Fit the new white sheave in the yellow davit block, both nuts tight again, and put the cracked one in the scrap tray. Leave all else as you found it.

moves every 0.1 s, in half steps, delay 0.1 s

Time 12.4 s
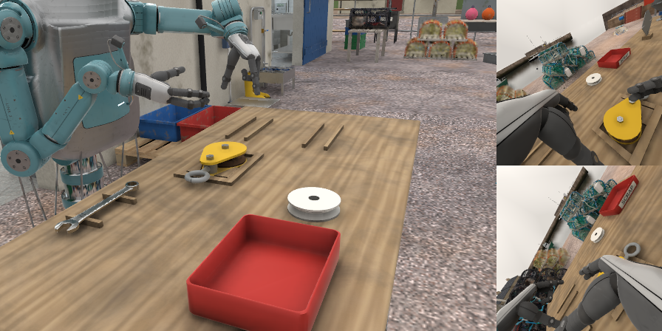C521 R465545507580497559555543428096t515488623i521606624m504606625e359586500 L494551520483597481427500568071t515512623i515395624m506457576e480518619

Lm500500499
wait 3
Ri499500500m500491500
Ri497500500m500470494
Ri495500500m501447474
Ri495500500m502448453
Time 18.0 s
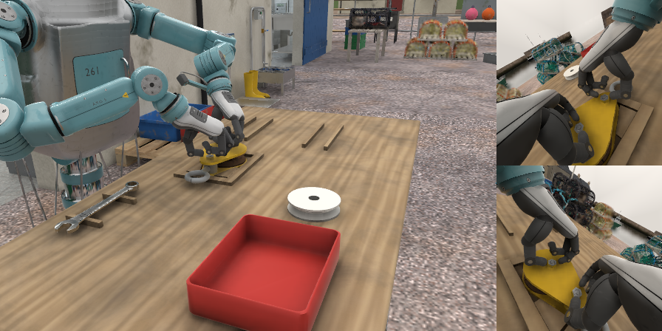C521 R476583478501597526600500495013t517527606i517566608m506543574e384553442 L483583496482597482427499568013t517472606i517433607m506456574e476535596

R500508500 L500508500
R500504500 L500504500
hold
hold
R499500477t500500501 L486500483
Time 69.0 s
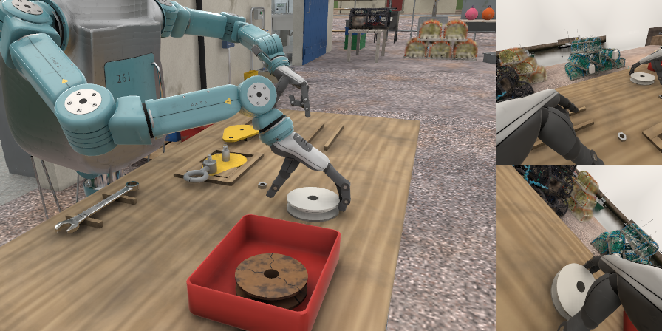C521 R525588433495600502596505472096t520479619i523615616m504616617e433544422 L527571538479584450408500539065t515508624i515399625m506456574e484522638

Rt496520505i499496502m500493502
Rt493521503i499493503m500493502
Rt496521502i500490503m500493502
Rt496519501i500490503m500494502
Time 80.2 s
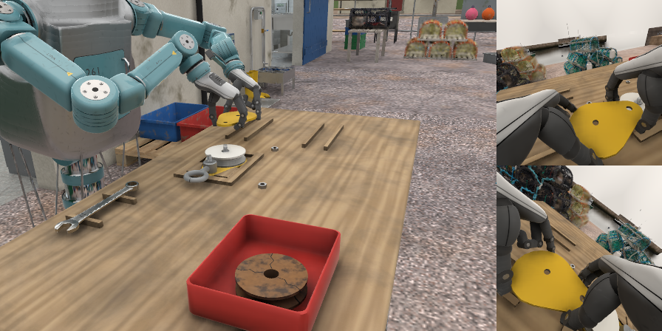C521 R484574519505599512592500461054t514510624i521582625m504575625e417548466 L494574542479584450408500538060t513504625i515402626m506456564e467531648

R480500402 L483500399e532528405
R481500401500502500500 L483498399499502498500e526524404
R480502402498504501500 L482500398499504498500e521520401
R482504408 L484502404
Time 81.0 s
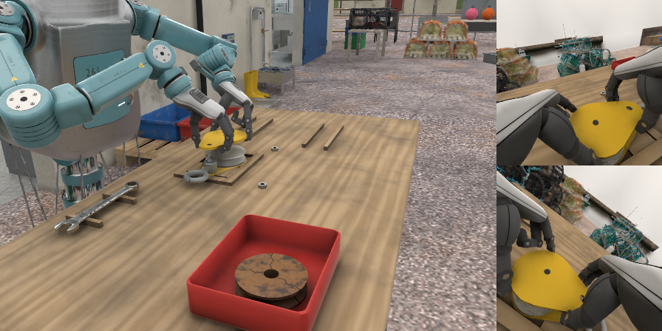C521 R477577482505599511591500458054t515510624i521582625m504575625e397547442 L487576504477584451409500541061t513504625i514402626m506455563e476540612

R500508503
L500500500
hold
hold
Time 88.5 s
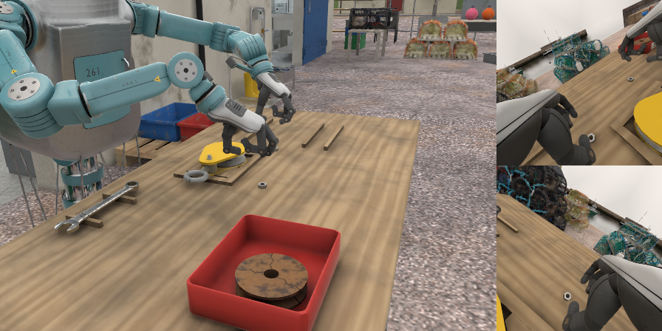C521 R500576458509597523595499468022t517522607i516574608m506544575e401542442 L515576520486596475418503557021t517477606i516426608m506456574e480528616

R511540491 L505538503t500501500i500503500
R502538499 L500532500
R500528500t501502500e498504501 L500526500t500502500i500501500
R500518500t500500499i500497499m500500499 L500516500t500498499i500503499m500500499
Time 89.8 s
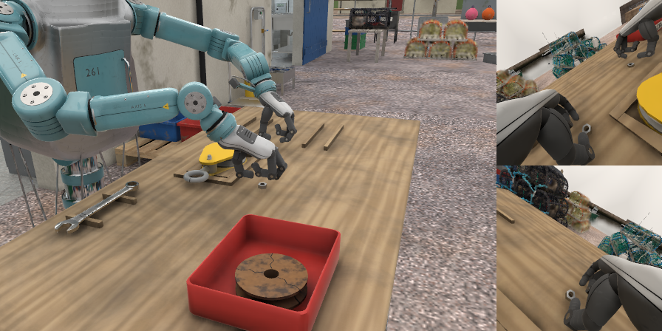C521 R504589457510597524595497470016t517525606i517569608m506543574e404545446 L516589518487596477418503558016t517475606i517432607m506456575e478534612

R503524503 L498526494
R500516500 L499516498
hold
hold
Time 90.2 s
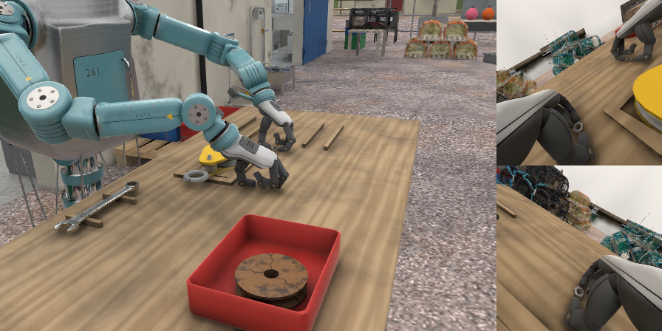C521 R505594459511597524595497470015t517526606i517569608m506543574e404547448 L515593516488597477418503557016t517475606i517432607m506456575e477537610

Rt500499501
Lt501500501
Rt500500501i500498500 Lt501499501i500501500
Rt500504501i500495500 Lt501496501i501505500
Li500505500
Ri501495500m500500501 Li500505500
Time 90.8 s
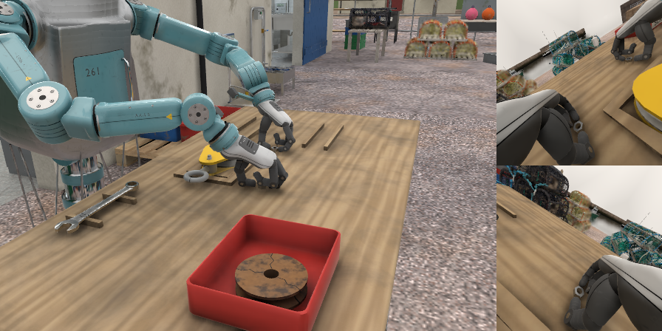C521 R505594459510597524595497470014t517526606i517567608m506543574e404547448 L515594517488597477418503557014t517474606i517433607m506456575e477537610

Rt501503500i501495500 Lt500497500i500505500
Rt500502500i500495500 Li501505500
Rt500502500i500495500 Lt500498500i501505500
Rt500503500i501495500 Lt500497501i501505500
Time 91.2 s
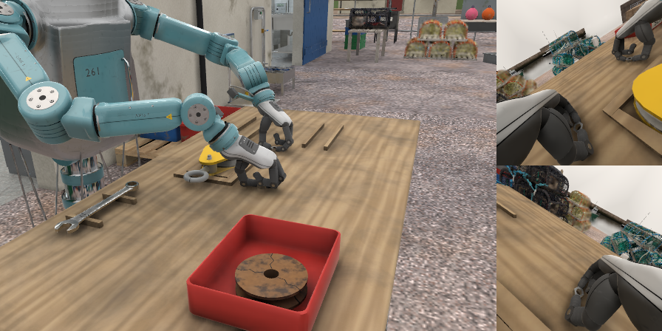C521 R505594459510597524595497470007t518530606i518561608m506543574e404547448 L515594516488597477418503557007t518470606i518440608m506456575e477537610

Rt499499500i500499499 Lt499500500i500501499m500500499
Rt500501499i501498498m500500499 Lt500498499i500502498m500500497
Rt500504498i500496497m501500497 Lt500496498i500504497
Ri501495497 Lm500500497
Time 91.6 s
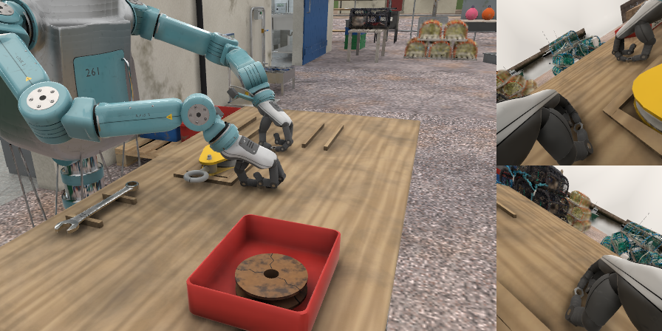C521 R505594459510597524595497470006t518530606i519559608m506543574e404547448 L515594516488597477418503557006t518469606i518441607m506456573e477537610

Rt500505499i501494498m500500497 Lt500495499i501506498m500500497
R500498500m500500497 L501498502m500500497
R500488500i501493497m500500497 L501490502t500496498i501507497m500500497
R500458500t500503498i501494497m500500497 L500466500t500497498i501506497m500500497e508478504
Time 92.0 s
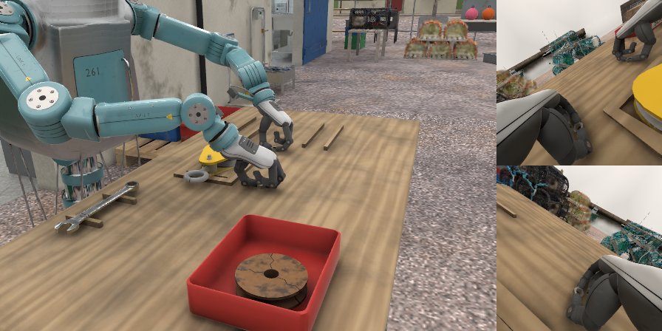C521 R505594459510597524595497470004t518532606i518560608m506543570e404547448 L515593517488597477418503557005t518468606i518440608m506456569e477537610

R498426501500498500500t500501499i501496498m500500497 L499440498t500499499i501504498m500500497e511466507
R478426514500488500500m500500497 L484432490500502500500m500500497e510466502
R455448530500474500500i500496498m500501498 L465440477501504502500
R440474540500466500500 L442462460501506502500t499499499m500499500
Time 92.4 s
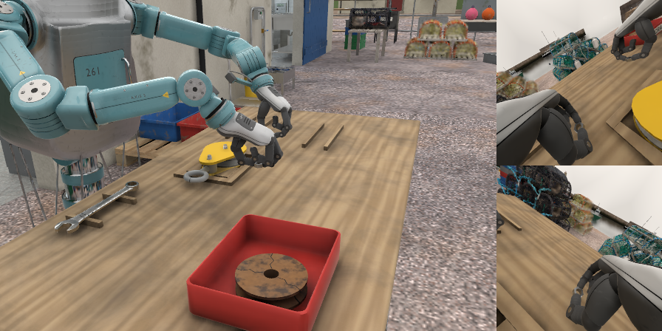C521 R502581461509597524597497476005t518532606i519560608m506543566e403543445 L513582515488597477418503558005t518468606i518440608m506456566e479532611

R434490546500462500500 L426484450500508500500m500500501
R432500547501460502500t500502498i501495497m500500499 L419498445500510500500
R432502547501460502500t500503498m500501498 L419500448500510500500
R432502547501462502500i501494497 L418500446498510501500e497506456
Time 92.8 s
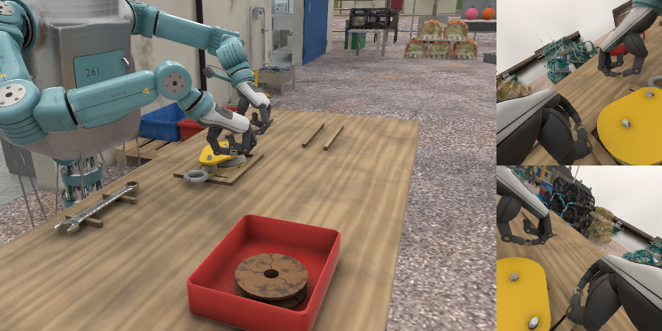C521 R490579469503597525600497499005t518532606i518560608m506544566e395544439 L500579506486597478421503562005t518468606i518440608m506456566e479531605

R432502547501462502500t499504498i501493497 L421502447498510501500e494504453
R450506534501472502500m500500499 L444506461
R473514518501484502500 L473512484500504500500
R491514508t500503498i501494497 L493514498
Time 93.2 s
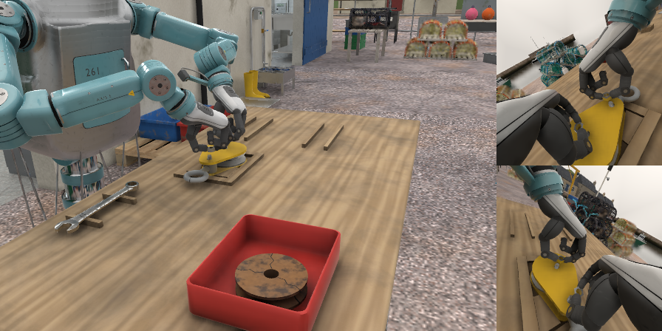C521 R476579478496597525597497524005t518532606i518560609m506545563e388545436 L484579496485597479425503567005t518468606i518440608m506456566e478533597

Rt500501499i501496498
Rm500500501 Lm500500501
Rm500499502
Rm500499503 L502500499
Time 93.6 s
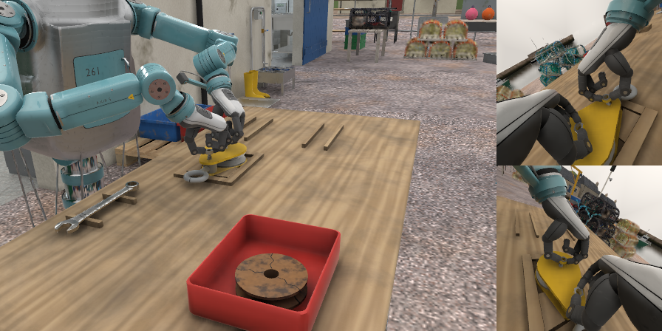C521 R476581479496597526597498526005t518532607i518560609m506545564e387546436 L484581496484597479426503567005t518468606i518440608m506456567e478534596

hold
hold
R500502500 L498502501
R502506499 L498506501
R502508499 L500508500
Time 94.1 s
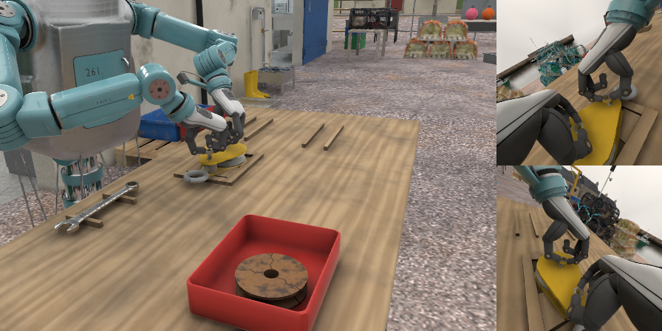C521 R476581479496597526597498526005t518532606i518560609m506544566e387546436 L484581496484596479426503567005t518468606i518440608m506456567e478534596

R500510500 L500508500
R498508501 L500508500
R500506500 L500508500
R500504500
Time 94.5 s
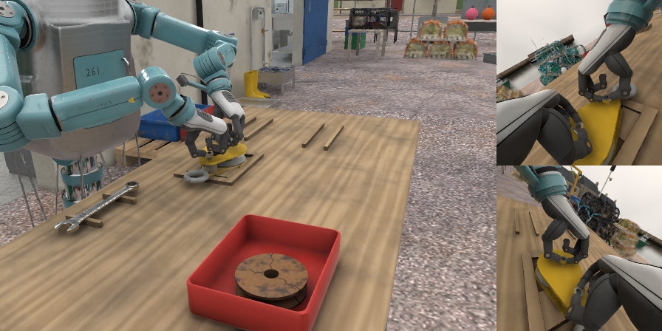C521 R476583479496597526597498526005t518532606i518560609m506544566e387547437 L484582496484597479426503567005t518468606i518440608m506456567e477535596

Lm500500499
R500502500 Lt500497498
Rt500502499i501495498 Li500505498m500499498
Rt500503498i501495497m500501498 Lt500496498i501505498m500499497
Ri501494497 L502500499i501506497
Rm500501498 Lm500500498
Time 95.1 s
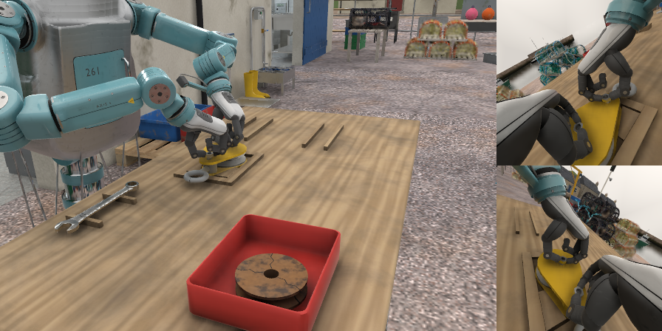C521 R476583478496597526597498526005t518532606i518560608m506544566e387547437 L484583496484596479426503567005t518468606i518440608m506455565e477535596

Rm500500498
hold
Rt500502499i500497499 Lt500498498i501503498
Rt500501500i500499500m500500501 L502502499t500499500i500501500
Rt500499500i500501500 Lt500501500i500499500
Rt500498500i500502500 Lt500502500i500498500
Rt500497500i500502500 Lt500503501i500498500
Rt500497500i500503500 L500502500t500503501i500497500
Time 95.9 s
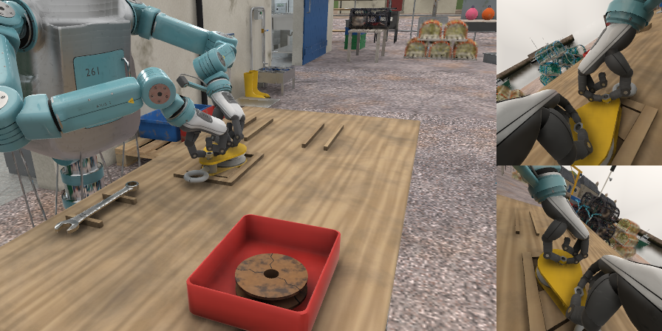C521 R476583478496597526597498526007t518531606i518561609m506545564e387547437 L484583496485596479426503567007t518469607i518439608m506455563e477535596

Rt499495500i499505499m500499503 Lt499505500i499495500m500501503
Rt499498500m500499506 Lm500501507
Rm500499507 Lt499501499m500502507
Rm500500506 Lm500500506
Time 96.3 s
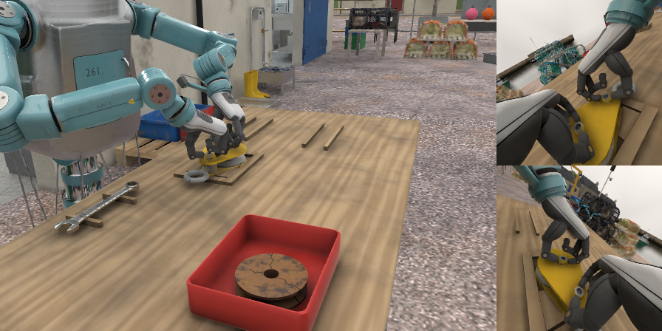C521 R476583479495597526597498526013t518527606i517566608m506544567e387547437 L484583496484597479426503567014t517474607i518435608m506456566e477535596

Rm500500504 Lt500498500m500500505
Rm500500503
R500500503500506500500 L505500506
R499500514500520500500 L518498524503500503500
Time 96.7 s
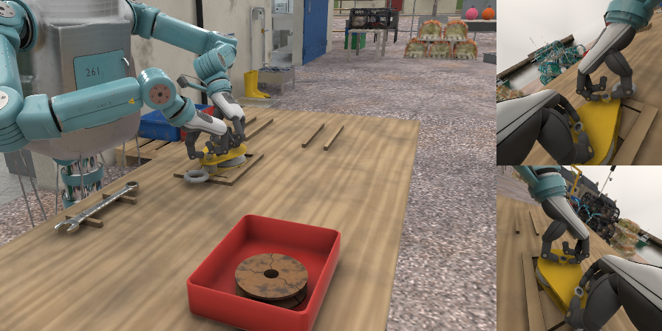C521 R476583479496597526597498526013t517527606i517567608m506543573e387547437 L484583496484597479426503567013t517473607i517434608m506457573e477535596

R494498524500534503500 L520498536504500505500
R482498528500540503500 L503498534
R472500508500536503500 L475500511
R477500457498522501500 L446500470
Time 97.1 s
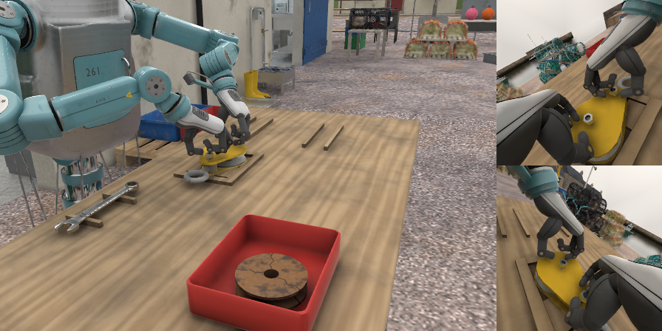C521 R474583483500597526600499506013t517527606i517567608m506543574e385549437 L486583502483597480426500567013t517473607i517434608m506457574e478534601

R496500427500508500500 L447500440
R530502436 L479502432e490496432
R542502478501502502500i500495498 L521504456i501507498
R540498553 L563498515i500502499
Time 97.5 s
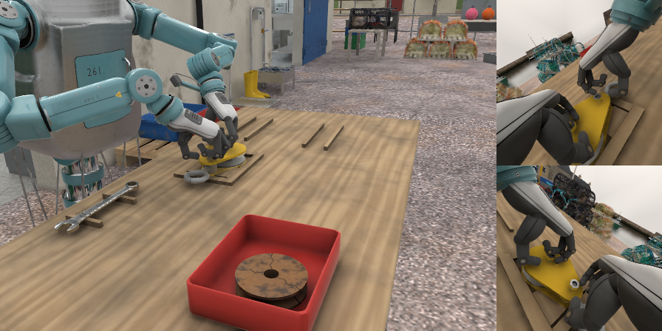C521 R474583473502597526600499496014t517527606i517568608m506543574e382547435 L479583493482596481426500567013t517473607i517432609m506457574e476536593

R511500585i500499500 L560500559
R472500560 L516500565
R453502503 L472500535t498496498i500499500
R462502443 L435502482t500499499
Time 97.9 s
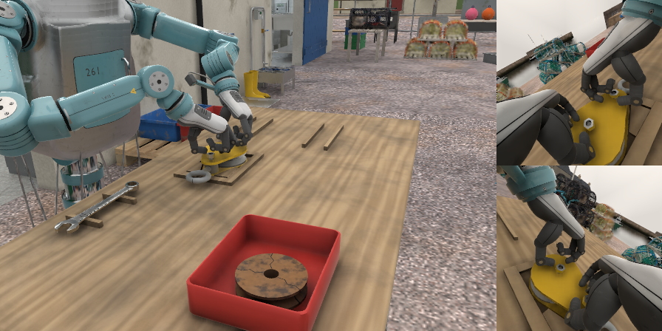C521 R476583484501597526600500496013t517527607i517566608m506543574e387550439 L488583500483597480426500567013t518474607i517434608m506457574e478534600

R491500421 L442500444e491502442
R530504436 L480500433i500503499
R546508459 L524504457i501508498
R538508515 L563504510i501503499
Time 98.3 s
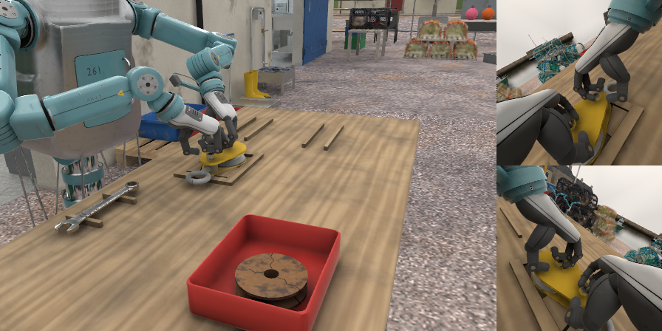C521 R474582479502596527600499499013t517527606i519567608m506543574e383548436 L479583494483596480426500567013t518472606i517432608m506457574e476535593

R509500576 L558500556i500501500
R470496567e495508504 L514498569i500499500
R455500512t503501500 L477500541t495497498
R465504443 L438502479
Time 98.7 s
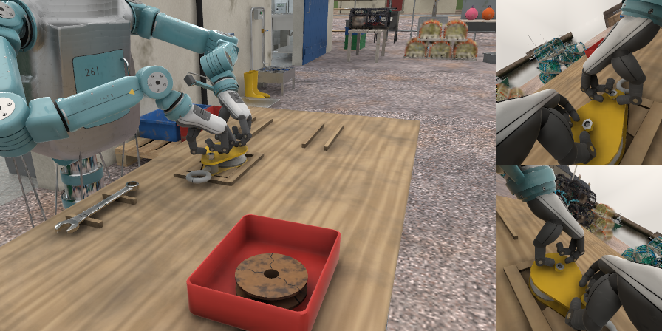C521 R477583483501597526600500496013t516527607i517566608m506543574e387550439 L488583498483597481426500567014t520474607i518434607m506457574e478535599

R493502420 L443500441e491504442
R531502435 L475500430t500500501
R544504468 L519506455503504500500i501506499
R537498550 L561498514
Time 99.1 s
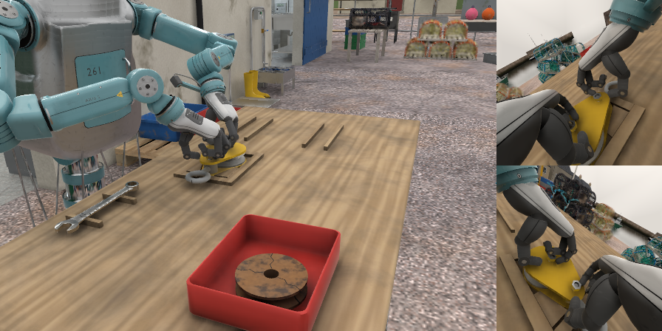C521 R474583474501597526600500496013t517527607i517568608m506543574e382547435 L479583493482596480426500567013t517473606i517432608m506457574e476536593

R510498586 L559498560
R471500564 L516500568
R454504505t502501499 L474500538t497496498
R462500443 L435502479e494506481
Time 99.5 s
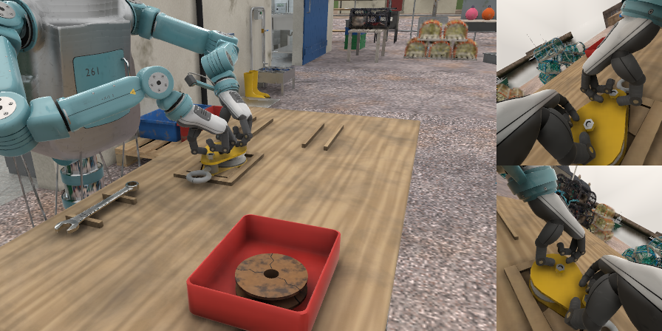C521 R476583484501597526600500496013t517527607i517566608m506543574e387550439 L488583500483597481426500568014t518474607i517434607m506457574e478535599

R491498421 L441500443
R531502437 L472500429i500500501
R547504460i499500499 L520506455t500501500i501507498
R537504534i499498498 L563502510
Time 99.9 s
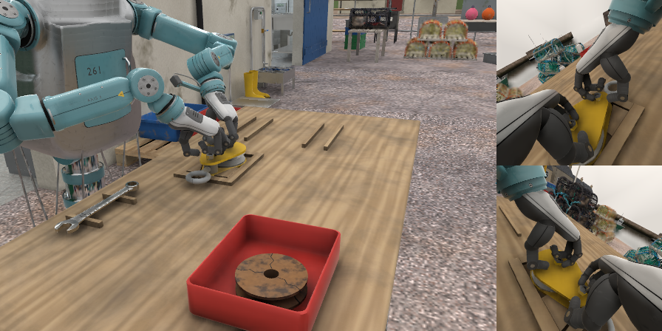C521 R474583476501597525600499497014t518527606i518569609m506543574e383548436 L479583494482597481426500567013t517472606i517432608m506457574e476536593

R510500580 L558500559i500501500
R472496563t501501500 L516500568
R454502505i500500501e463496481 L474500538t496496499e505500537
R462502443e450480466 L435502479t499499500e497506481
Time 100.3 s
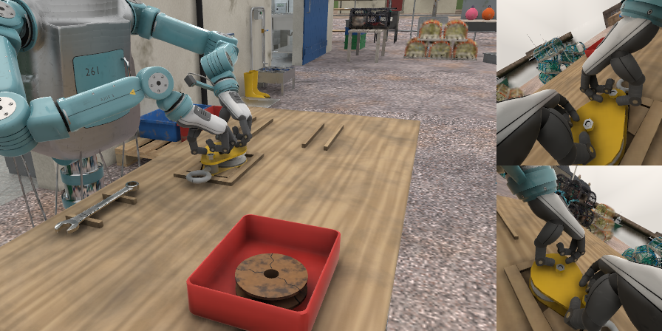C521 R476583484501597526600500496013t517527606i517567607m506543574e387550439 L487583500483597481426500567014t518474606i517434608m506457574e478535599

R491500421 L442500444e491506442
R532502436i499499499 L472500429i500501500e489502434
R544504468i499495497 L521504456i501507498
R537500550 L561498514i500502499
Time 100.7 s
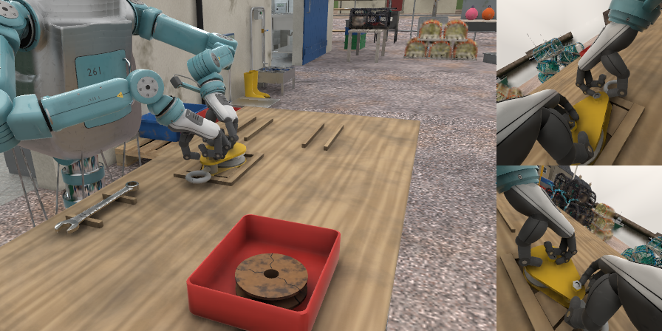C521 R474584474501597526600500496013t517527606i517568609m506543574e382547435 L479584494482597481426500567013t517473606i517432608m506457574e476536592

R510498583i500499500 L559500560
R471498559 L516502565t499499500
R453502503 L473502536i500499500
R462502443 L436502480e494508481
